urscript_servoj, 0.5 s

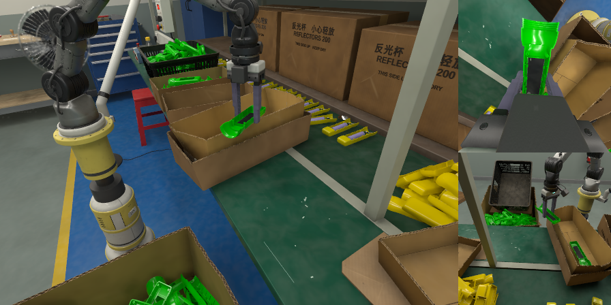R joints -6 33 14 67 0 65 105, 530 58 196, 0 0 -100, -99 16 0, 42. Camera 722 -526 481, -33 78 -54, 93 36 -6
servoj([-0.1098, 0.5772, 0.2471, 1.1739, -0.0006, 1.1395, 1.8389])
rq_move(120)

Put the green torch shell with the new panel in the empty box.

servoj([-0.2789, 0.3564, 0.3853, 1.4713, -0.0017, 0.9248, 2.3633])
rq_move(151)
